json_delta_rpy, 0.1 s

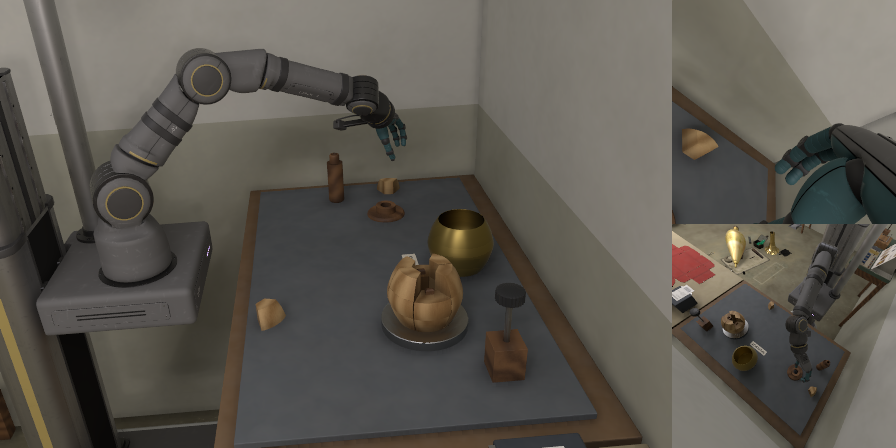R 604 256 171, 26 9 -96, 40 89 19, 46, tips 12 10 105, 18 68 106, 3 69 106. Base. Camera 415 -1100 694, 3 89 -46, 100 -6 -5

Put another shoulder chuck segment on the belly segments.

{"arm": {"position": {"x": -0.7, "y": 19.0, "z": -12.9}, "rotation": {"roll": -0.3, "pitch": -0.4, "yaw": 3.6}, "grip": 0.58}}
